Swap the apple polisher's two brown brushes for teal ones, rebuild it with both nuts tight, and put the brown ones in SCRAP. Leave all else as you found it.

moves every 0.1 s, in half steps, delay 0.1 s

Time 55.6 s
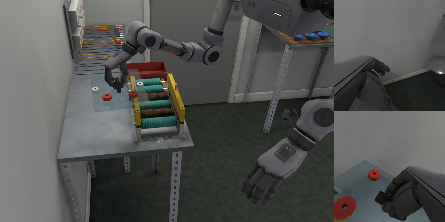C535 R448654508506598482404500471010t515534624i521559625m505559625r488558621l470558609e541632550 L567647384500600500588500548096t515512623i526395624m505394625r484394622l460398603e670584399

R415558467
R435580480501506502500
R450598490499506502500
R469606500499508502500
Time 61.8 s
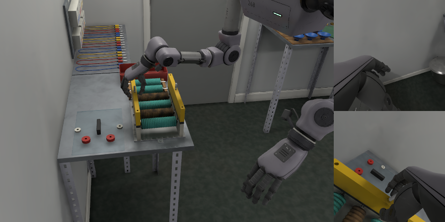C535 R468673526500600500402500483033t515523624i523571625m505570625r487571621l467573609e568635558 L567647384500600500588500548096t515512623i526395624m505394625r484394622l460398603e670584399

R500518500t500503500i500495500m500495500r500496500l501495500
Rt500503500i500495500m500495500r500496500l501495500
Rt500503500i500495500m500495500r500496500l501495500
Rt500504500i500495500m500495500r500496500l501495500
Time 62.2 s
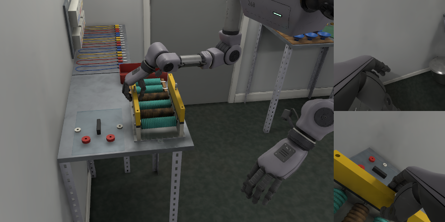C535 R468676526500600500402500483023t515526624i522565625m505564625r487566621l468567610e568635558 L567647384500600500588500548096t515512623i526395624m505394625r484394622l460398603e670584399

Rt500504500i500495500m500495500r500496500l501494500
Rt500504500i500495500m500499500r500496500l501494500
Rt500504500i500495500r500496500l501494500
R500500500t500505499i500497499m500497499r500495500l501495500
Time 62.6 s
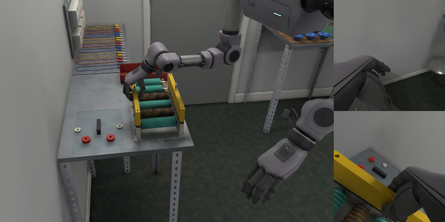C535 R468676526500600499402500483016t515529624i522560626m505561626r488561621l469560610e568635558 L567647384500600500588500548096t515512623i526395624m505394625r484394622l460398603e670584399

R500500500502500499500t502519494i499490496m500493497r501493500l500497499
Rt503531487i499484493m500490496r500497499l500496499
R502500499500500500500t504534485i499483493m500490496r500495498l500496499
Rt504534485i499482493m500489496r500494498l500497499
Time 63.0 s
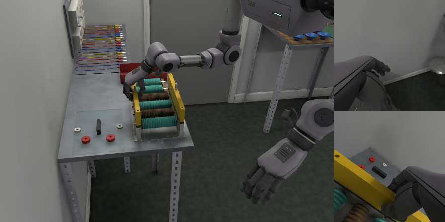C535 R468676526500600500402500482012t515531624i521558625m505559625r488559622l470558610e568635557 L567647384500600500588500548096t515512623i526395624m505394625r484394622l460398603e670584399

R500500500r500495498
R500498500500500500500l500497499
R500490500500496500500l500498499
R500476500500492500500
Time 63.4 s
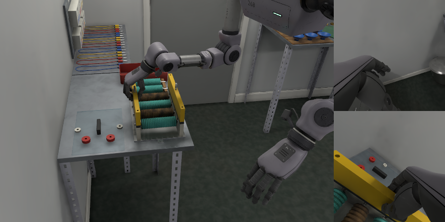C535 R468676526500600500402500481012t515531624i521558625m505558626r488559622l470558609e568635558 L567647384500600500588500548096t515512623i526395624m505394625r484394622l460398603e670584399

R500464500499492502500
R498456501499494502500i499481492l499500500
R498444501500496500500
R498428499l499500500
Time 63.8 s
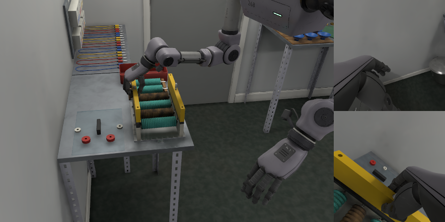C535 R468669526499600499403499476012t515532624i521559626m505558626r488558621l470558609e566635559 L567647384500600500588500548096t515512623i526395624m505394625r484394622l460398603e670584399

R498418499
R500420500
R500436500
R500456500
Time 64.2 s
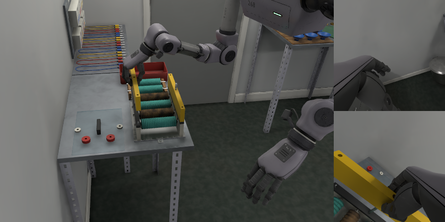C535 R468654526499600500403499476012t515532624i521559626m505558626r488558621l470558609e562635558 L567647384500600500588500548096t515512623i526395624m505394625r484394622l460398603e670584399

R500476500
hold
hold
hold
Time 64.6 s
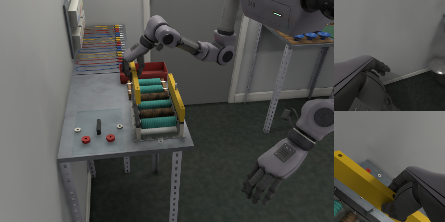C535 R468650526500600500403499476012t515532624i521559626m505558626r488558621l470558609e561635557 L567647384500600500588500548096t515512623i526395624m505394625r484394622l460398603e670584399

R486496510
R473496522498502501500
R453498541498504501500
R442506555
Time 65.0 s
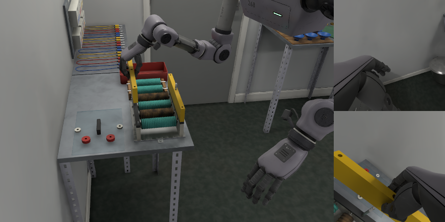C535 R463650530499600499403499477012t515532624i521559626m505558626r488558621l470558609e555634565 L567647384500600500588500548096t515512623i526395624m505394625r484394622l460398603e670584399

R431516568498502501500
R428526573
R429534577
R430538579
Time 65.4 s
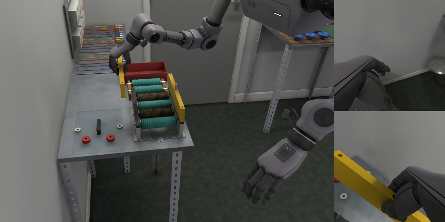C535 R448655544500600498403499478012t515532624i521559626m505558626r488558621l470558609e543626587 L567648384500600500588500548096t515512623i526395624m505394625r484394622l460398603e670584399

R434544578
R437548575
R441552574
R443556573
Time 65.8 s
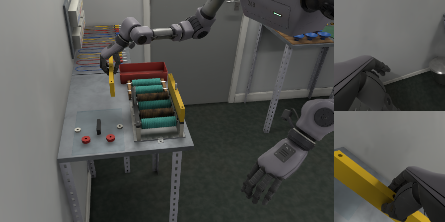C535 R435665560500600497403499478012t515532624i521559626m505558626r488558621l470558609e536619596 L567647384500600500588500548096t515512623i526395624m505394625r484394622l460398603e670584399

R445560574
R447562574
R449564572
R450566569
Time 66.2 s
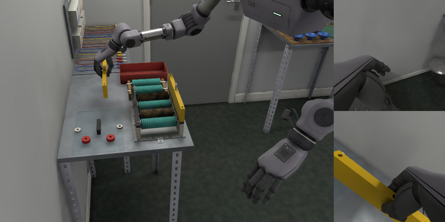C535 R424678575500600497402499478012t515532624i521559626m505558626r488558621l470558609e528617594 L567647384500600500588500548096t515512623i526395624m505394625r484394622l460398603e670584399

R459570556
R469574541
R484566519
R495554503
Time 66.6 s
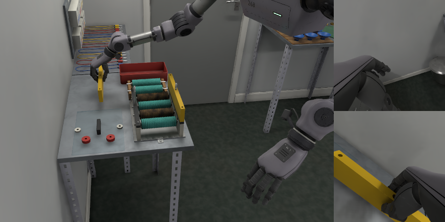C535 R418691585499600497402499478012t515532624i521559626m505558626r488558621l470558609e517615585 L567647384500600500588500548096t515512623i526395624m505394625r484394622l460398603e670584399

R499542498
R501530498
R499514498
hold
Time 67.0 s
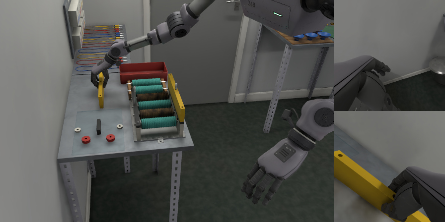C535 R418698584499600498403499478012t515532624i521559626m505558626r488558621l470558609e513614580 L567647384500600500588500548096t515512623i526395624m505394625r484394622l460398603e670584399

hold
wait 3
R502500499
hold
hold
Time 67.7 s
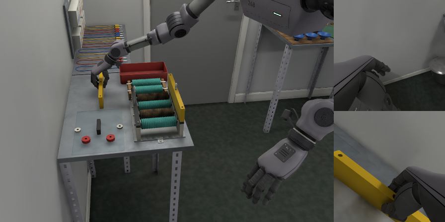C535 R418698584499600498403499478012t515532624i521559626m505558626r488558621l470558609e513614580 L567647384500600500588500548096t515512623i526395624m505394625r484394622l460398603e670584399

hold
R500502500t503526490i499486494m500492496r500498499
Rt501509498i500495499m500497499r500499500
Rt500499500i500501500m500501500r500501500
Rl500501500
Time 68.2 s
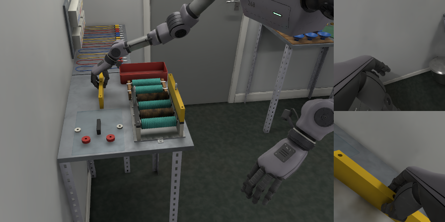C535 R418698584499600498403499478013t516530624i521559626m505559626r488558621l470558609e513614580 L567647384500600500588500548096t515512623i526395624m505394625r484394622l460398603e670584399

Ri500501500m500501500r500501500l500502500
Rt500500499i500501500m500501500r500501500
Rt500498500i500503500m500503500r500503500l499504500
Rt500494499i501508499m500508499r499507500l498507500
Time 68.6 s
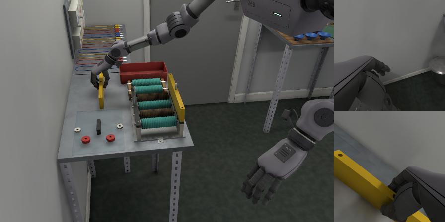C535 R418698584499600498403499478018t516529624i522562626m505561626r488560621l469560609e513614580 L567648384500600500588500548096t515512623i526395624m505394625r484394622l460398603e670584399

Rt499492500i501509499m500510499r499510500l498509501
Rt500491500i501510500m500511500r499511500l498511501
Ri501507500r499509500l498509500
Rt500498500m500504500
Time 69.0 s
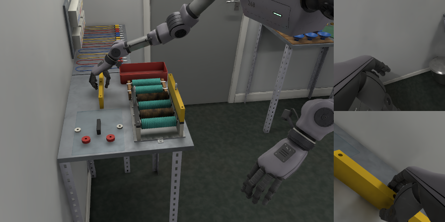C535 R418698584499600498403499478039t515519624i523573625m505573625r487573621l467573610e513614580 L567647384500600500588500548096t515512623i526395624m505394625r484394622l460398603e670584399

Rr500502500
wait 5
R500498500
R500484500
R500464500
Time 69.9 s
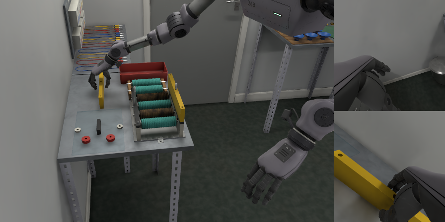C535 R418698584499600498402499478040t515519624i523574625m505575625r487575621l466575609e514614581 L567647384500600500588500548096t515512623i526395624m505394625r484394622l460398603e670584399

R503440497
R509422487
R528422464496502499500
R546436440493504498500
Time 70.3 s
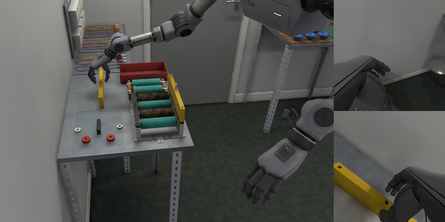C535 R419685582499600498402499478040t515519624i523574625m505575625r487575621l466575609e523616591 L567648384500600500588500548096t515512623i526395624m505394625r484394622l460398603e670584399

R561448424491504496500
R565456419491504496500
R566468421491504496500
R571476417491502498500
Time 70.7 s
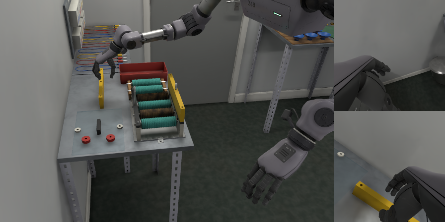C535 R431674567500600493402499481040t515519624i523574625m505575625r487575621l466575609e535619596 L567647384500600500588500548096t515512623i526395624m505394625r484394622l460398603e670584399

R573486417489502499500
R577494416489500499500
R577502416489500499500
R576506420489500499500
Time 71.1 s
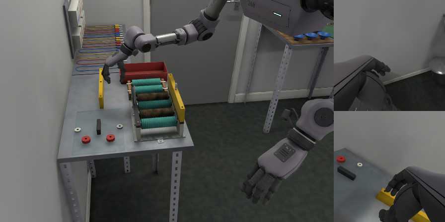C535 R447671550501599486402498482040t515519624i523574625m505575625r487575621l466575609e548625591 L567647384500600500588500548096t515512623i526395624m505394625r484394622l460398603e670584399

R576508420489500499500
R575512422491500498500
R565524431492500500500
R552536445494500500500
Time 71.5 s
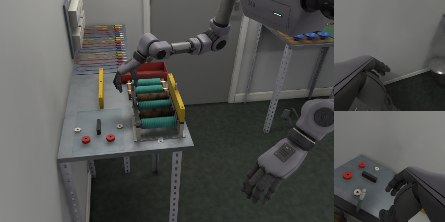C535 R462673533501598480401498483040t515519624i523574625m505575625r487575621l466575609e563632577 L567647384500600500588500548096t515512623i526395624m505394625r484394622l460398603e670584399

R531540469496500499500
R514536484
R503520497
R500508500
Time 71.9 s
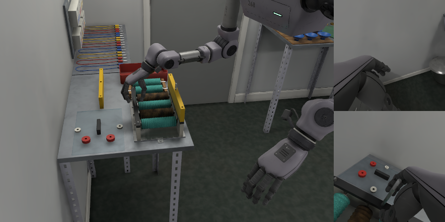C535 R468681527501597477401497483040t515519624i523574625m505575625r487575621l466575609e568633571 L567647384500600500588500548096t515512623i526395624m505394625r484394622l460398603e670584399

hold
hold
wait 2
R500498500
hold
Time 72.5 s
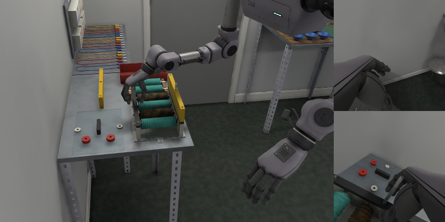C535 R468681527501597477401497483040t515519624i523574625m505575625r487575621l466575609e568633571 L567647384500600500588500548096t515512623i526395624m505394625r484394622l460398603e670584399

hold
hold
R501510502t500503500i500497500m500497500r500497500l501496500
R501522502t500505500i500496500m500495500r500495500l501495500
R501526502i500496500m500495500l501495500
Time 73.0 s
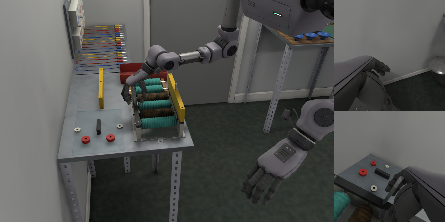C535 R468682527501597477401497483037t515521624i523573625m505573625r487573621l467573609e568633571 L567647384500600500588500548096t515512623i526395624m505394625r484394622l460398603e670584399

R500522500t500503500i500496500m500495500r500496500l501495500
R500514500t500503500i500496500m500495500r500496500l501495500
R500506500i500496500m500495500r500496500l501496500
Rt500503500i500496500m500495500r500496500l501496500
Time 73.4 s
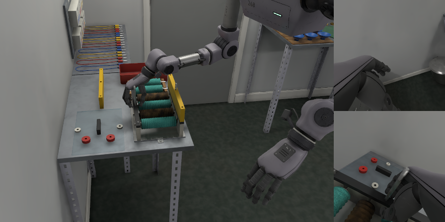C535 R468686527501597477401497483027t515525624i522568625m505566625r487567621l468566609e568633571 L567647384500600500588500548096t515512623i526395624m505394625r484394622l460398603e670584399

Rt500503500i500496500m500495500r500496500l501496500
Rt500503500i500496500m500495500r500496500l501496500
Rt500503500i500496500m500495500r500496500l501496500
Rt500504500i500496500m500500499r500496500l501496500
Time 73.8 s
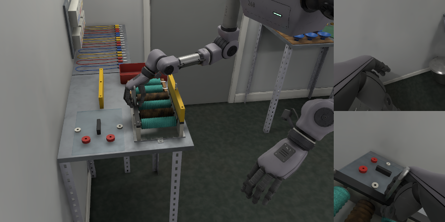C535 R468686527501597477401497483019t515528624i522563625m505561626r488563621l469562609e567633571 L567647384500600500588500548096t515512623i526395624m505394625r484394622l460398603e670584399

Ri500496500m500501499r500496500l501496500
Rt500499500i500495500r500495500l500501500
Rt500506499i500497499m500497500r500499500l500499500
R502502499500500500500t502520493i499491496m500493498r500497499l500498500
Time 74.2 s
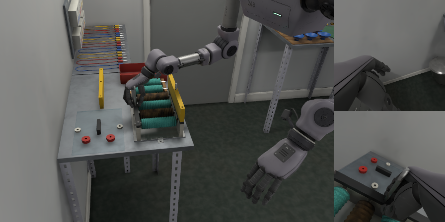C535 R468686527501597477401497483016t515529624i522560626m505561625r488560622l469560609e567633571 L567647384500600500588500548096t515512623i526395624m505394625r484394622l460398603e670584399

Rt503532486i499485493m500490496r500495498
Rt504533485i499484493l500497499
Ri499483493m500490496r500494498l500496499
Rl500496499
Rl500497499
Rl500497499
R501498502
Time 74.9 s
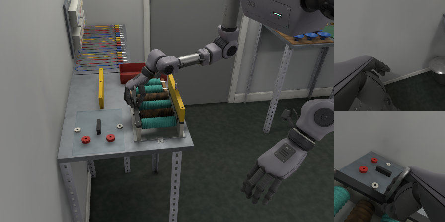C535 R468686527501597477402497483012t515532624i522559625m505559625r488560622l469559609e567633571 L567647384500600500588500548096t515512623i526395624m505394625r484394622l460398603e670584399

R500488500500498500500
R500476500501496502500l500498500
R500468500499494502500
R500466500499494502500
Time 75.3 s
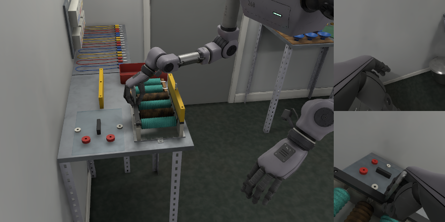C535 R468682527501597477402496480012t515533624i522559625m505559625r488559622l469559609e567633573 L567647384500600500588500548096t515512623i526395624m505394625r484394622l460398603e670584399

R498460501
R498456499500496500500l500498499
R498446499
R500432500
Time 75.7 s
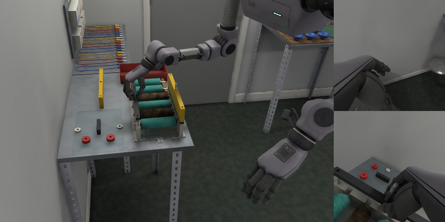C535 R468673527501597477403496477012t516532624i522560625m505559625r488558622l470557609e566632576 L567647384500600500588500548096t515512623i526395624m505394625r484394622l460398603e670584399

R500426500r500495498l499501500
R500428500
R498442499
R500458500
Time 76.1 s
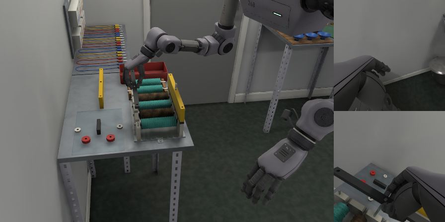C535 R467659527501597477403495477012t516533624i522560625m505559625r488558622l470558609e563632578 L567647384500600500588500548096t515512623i526395624m505394625r484394622l460398603e670584399

R500480500
hold
hold
R500500500
R498500501
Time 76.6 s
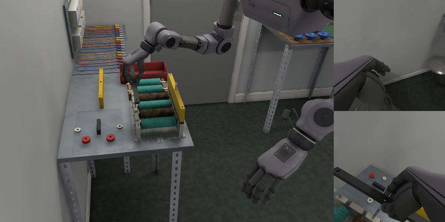C535 R468657527501597477403496477012t516533624i522560625m505559625r488558622l470559609e562631579 L567647384500600500588500548096t515512623i526395624m505394625r484394622l460398603e670584399

R485498504
R465496509
R441500520
R428512532
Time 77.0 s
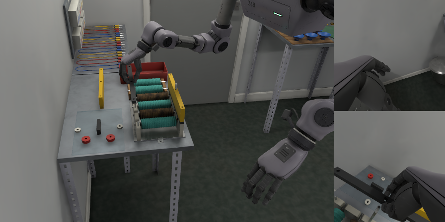C535 R461657529501597477403496477012t516533624i522560625m505559625r488558622l470559609e555630582 L567647384500600500588500548096t515512623i526395624m505394625r484394622l460398603e670584399

R431534551
R444554569498498501500
R461568579
R470574582
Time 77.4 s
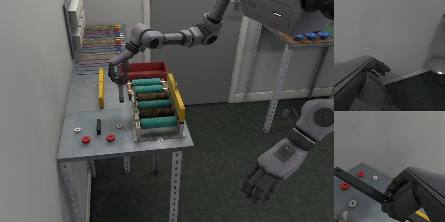C535 R449666542502597476403496476012t516533624i522560625m505559625r488558622l470559609e546624594 L567648384500600500588500548096t515512623i526395624m505394625r484394622l460398603e670584399

R475574579
R475576579500502500500
R475576579498502501500
R474574575
